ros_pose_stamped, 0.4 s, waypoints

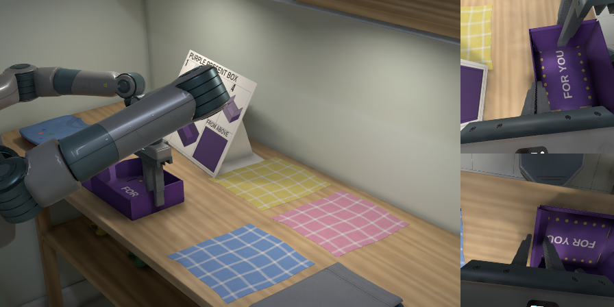R 526 -111 837, 0 -1 -100, 14 99 -1, 30. L 627 10 838, -7 -41 -91, -99 12 2, 2. Base. Camera -564 -1524 1754, 64 65 -41, 71 -71 -3
right_pose: {position: {x: 0.5264, y: -0.1110, z: 0.8368}, orientation: {x: 0.068, y: 0.998, z: -0.003, w: 0.000}}
right_gripper: {position: 0.0305}
left_pose: {position: {x: 0.6267, y: 0.0101, z: 0.8384}, orientation: {x: 0.649, y: -0.731, z: 0.134, w: 0.164}}
left_gripper: {position: 0.0021}
base: {forward: 0.0000, left: 0.0000, turn_left: 0.000}

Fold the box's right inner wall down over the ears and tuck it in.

right_pose: {position: {x: 0.5276, y: -0.1069, z: 0.8400}, orientation: {x: 0.065, y: 0.998, z: -0.011, w: -0.001}}
right_gripper: {position: 0.0303}
left_pose: {position: {x: 0.6270, y: 0.0105, z: 0.8381}, orientation: {x: 0.649, y: -0.731, z: 0.134, w: 0.162}}
left_gripper: {position: 0.0002}
